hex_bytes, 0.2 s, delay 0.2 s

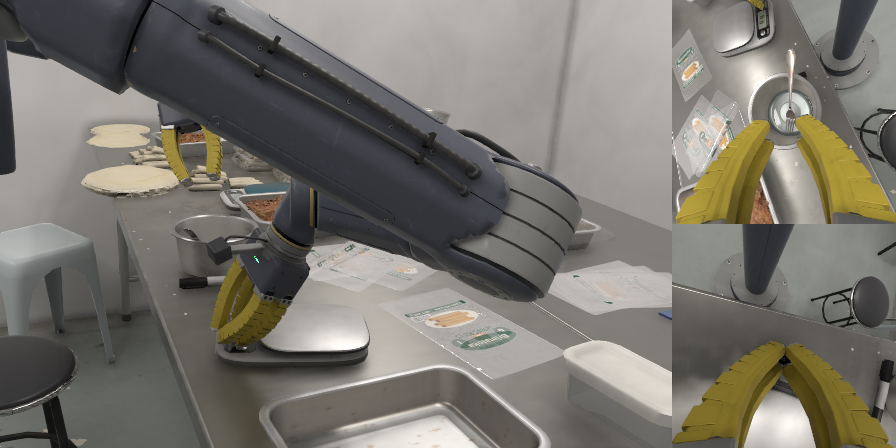R -126 449 842, -47 88 3, -45 -27 85, 0. L -233 324 1207, 28 84 -46, -96 26 -11, 31. Camera 1243, 2 31 95, 100 -5 0

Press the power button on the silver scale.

80C8157CF800800800FFF55F74D7C28CF5FE71ABA4
